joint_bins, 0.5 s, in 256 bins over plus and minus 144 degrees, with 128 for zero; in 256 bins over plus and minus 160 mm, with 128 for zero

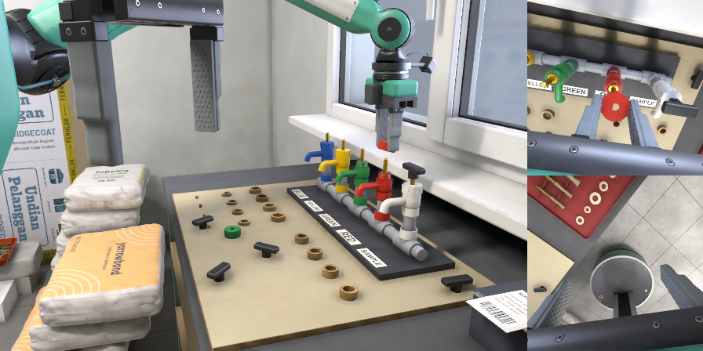R joints 107 23 -89 95 -73 96 -107, 557 -39 344, 0 0 -100, 0 -100 0, 110. L joints -45 132 14 76 131 -63 39, 622 568 215, 1 1 -100, 65 -76 0, 32. Torso joints 636. Base. Camera 760 -305 403, -40 87 -28, 91 41 -2

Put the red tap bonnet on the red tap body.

128 128 128 128 128 128 128 255 135 129 121 140 114 143 141 52 128 128 128 128
